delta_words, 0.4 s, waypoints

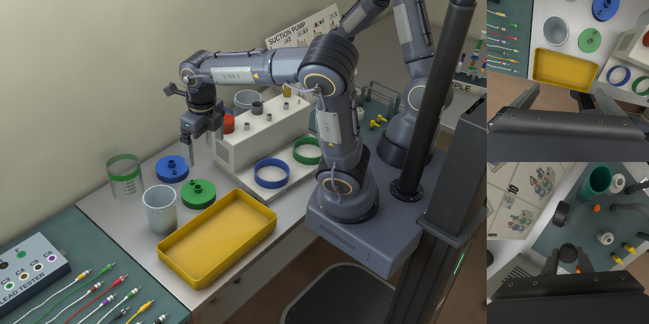R 319 1015 1509, 0 100 0, 100 0 -1, 34. L -96 803 956, 0 100 0, 56 0 83, 110. Base. Camera 1121, 0 66 75, 100 0 0

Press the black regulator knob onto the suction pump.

R left 90 up 87 near 80 cw 10 close 34 L right 0 B500500500
